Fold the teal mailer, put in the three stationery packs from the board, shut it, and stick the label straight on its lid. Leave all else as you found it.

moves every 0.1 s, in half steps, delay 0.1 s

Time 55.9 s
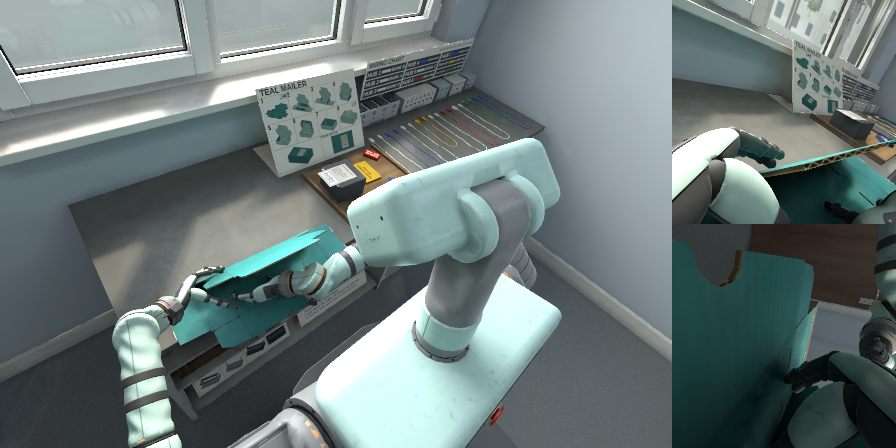C548 R475697367448561560423497436081t515489603i518588605m504590605e577654393 L459678357588538530533497406081t513510603i518411604m504411606e461672257

Ri508487503 L457482559496494461500
Rt501503501 L459488560489486458500m500501500
Ri508486503 L462494559482480457500m500499500
L464498558475476457500m500498500
Rt501503501 L464502551470474459500m500497500
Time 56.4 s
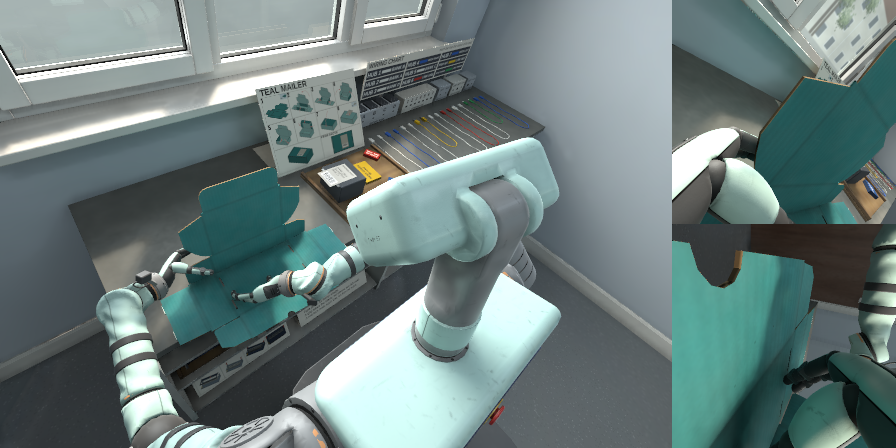C548 R475697367448561560423497436081t515489603i518588605m504590605e577654393 L448673371594508534535482408081t513510603i518411604m503414606e455666274

Rt500503501 L450506521474478468500
Ri508485503 L437504487483482482500m501498500
L431502463490490493500
Rt500502500 L433500455496496498500
Rt500501500 L460496469
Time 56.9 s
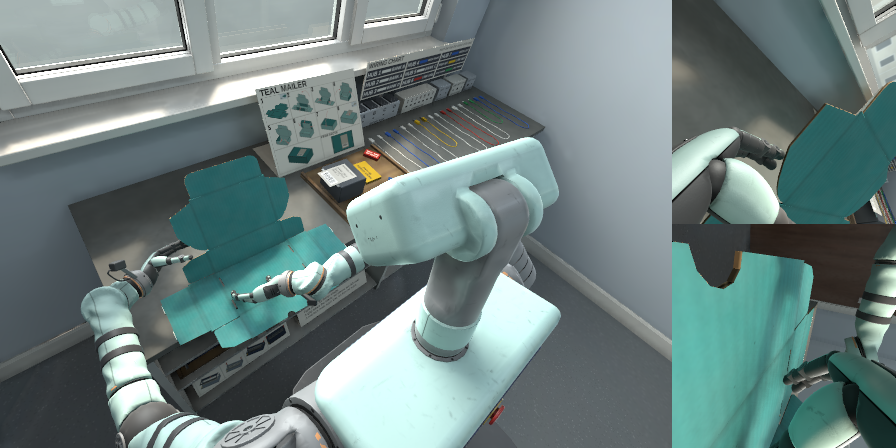C548 R475697367448561560423497436081t514490604i518587605m504590605e577654393 L434674376586491551541453422081t513510603i518411604m503411606e450662276

hold
hold
Rt500499500
L502498501
Rt500500499
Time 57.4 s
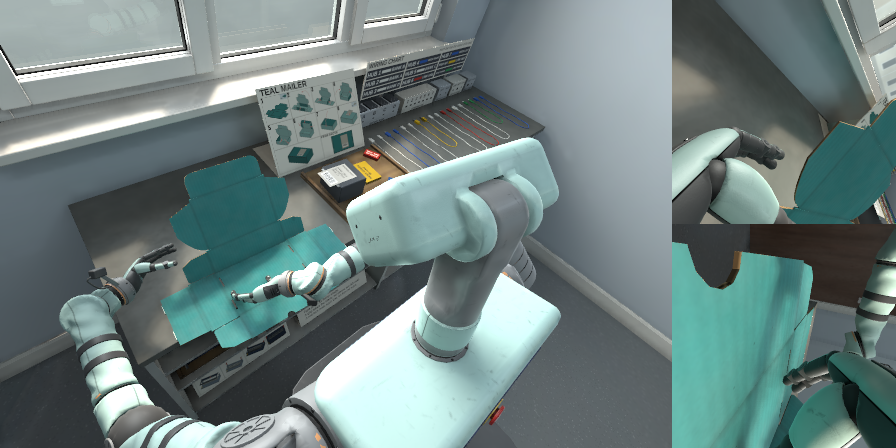C548 R475697367448561560423497436081t513491604i518587605m504590605e577655393 L427673371585491552542452423081t513510603i518411604m504411606e448660275

Rt500499500
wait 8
Ri507486503
hold
hold
hold
L496494478508510518500
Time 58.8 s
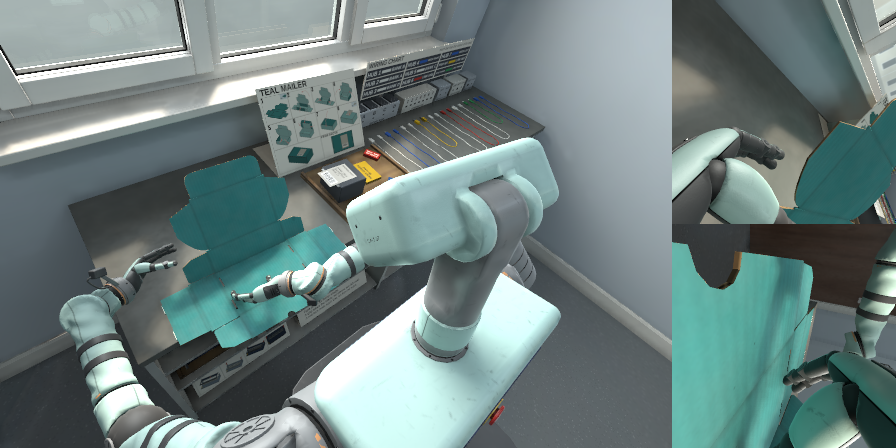C548 R475697367448561560423497436081t513490603i518587605m504590605e577655393 L427674371585491551542452423081t513510603i518411604m504411606e448660275

L494490456514518537500
L502490462514520546500
L514490478513520548500
Ri507486502 L521490486512518550500
L524492488512518550500
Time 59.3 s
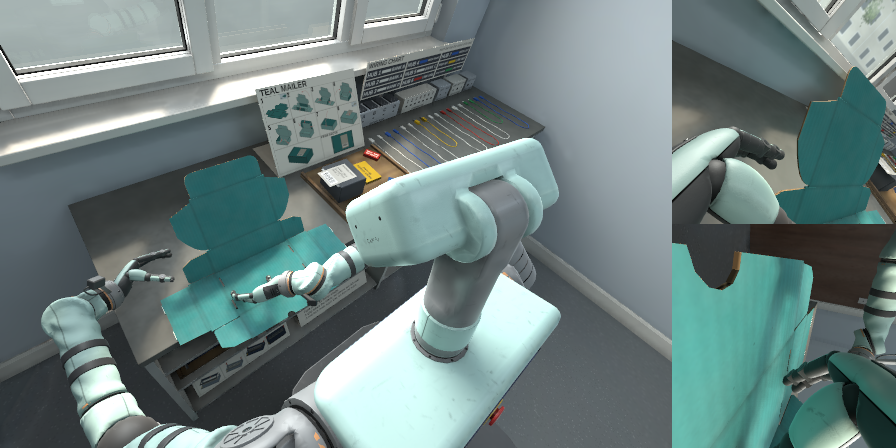C548 R475697367448561560423497436081t513490603i518587605m504590605e577655393 L428673363591519538541478412081t513510603i518411604m504411606e447659271

L523492487512518550500
L523490487512516550500
L524490488512518550500e507508488
Ri507486503 L525492486512518550500e508510489
L525492486512518550500
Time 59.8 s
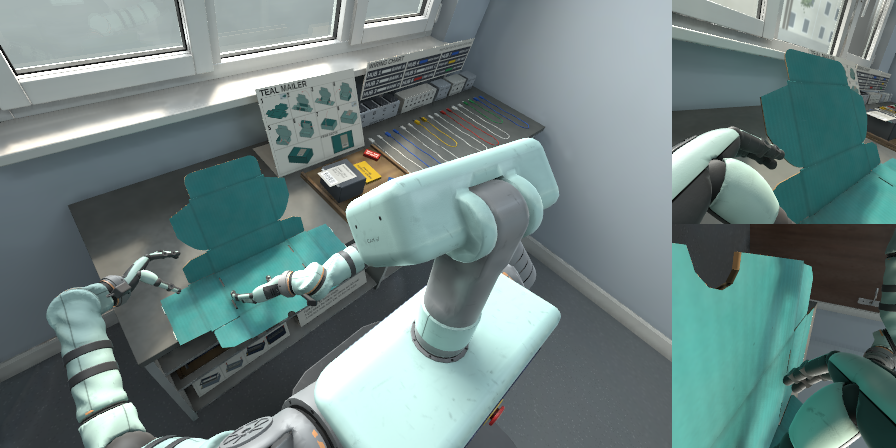C548 R475697367448561560423497436081t513490603i518587605m504590605e577655393 L434672359577557528530506405081t513510603i518411604m504411606e447661266

L525492486512518550500
L525492486512518550500
L527494487510518549500
L529496493511522547500
L532500499509526543500
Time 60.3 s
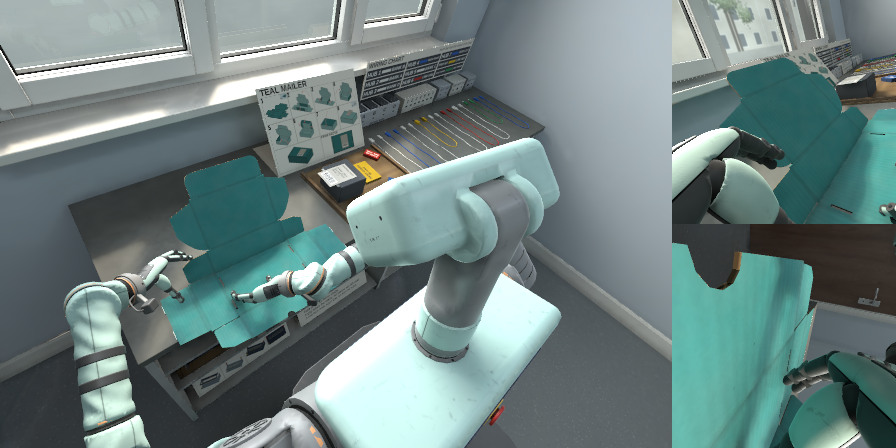C548 R475697367448561560423497436081t513490603i518587605m504590605e577654393 L439672355550583526508525403081t513510603i518411604m504411606e449663260

L537510515503534538500
R506508506 L543518530497544530500e496492550
R512490504504506493500 L545520538495546527500
R524468502504508493500 L545520538493546526500
R552450483 L546520536493548526500
